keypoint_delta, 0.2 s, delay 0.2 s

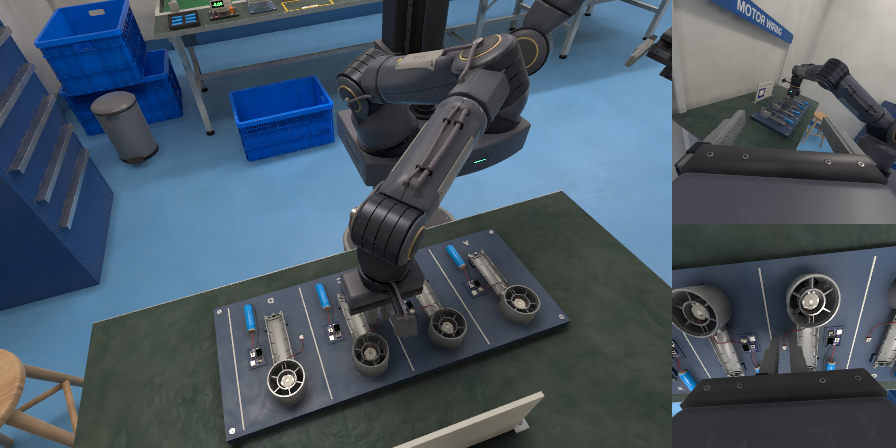R 36 550 318, -2 100 8, -95 0 -30, 14. L 551 329 633, -75 7 -65, -65 -21 73, 110. Base. Camera 575, -4 72 69, 100 6 0

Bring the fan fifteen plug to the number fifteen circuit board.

R500505502500499499500499499 L500500500500500500500500500 B500500500
